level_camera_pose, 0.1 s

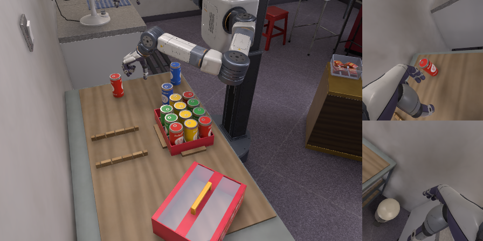R -287 516 1536, 0 100 0, -94 0 -34, 96, tips 15 -12 123, 21 106 124, 4 106 125, -13 107 122, -28 104 102. L -193 652 1048, 1 100 0, 91 -1 -42, 64, tips 15 -7 125, 23 -86 125, 6 -86 126, -10 -40 66, -22 -39 60. Camera 1649, 0 66 75, 100 0 0
R428629634500600500406500466096t500500500i500500500m500500500r500500500l500500500 L452663512501600500591499458064t500500500i500500500m500500500r500500500l500500500

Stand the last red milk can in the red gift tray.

L440664520501600500591499458063
